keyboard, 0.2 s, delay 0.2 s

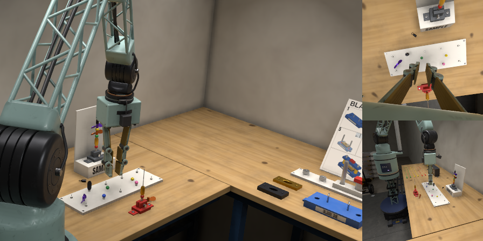R -141 844 1793, -1 100 1, 84 1 54, 24. Base. Camera 940, 3 34 94, 100 -9 0

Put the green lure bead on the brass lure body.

> a1 f2 w1
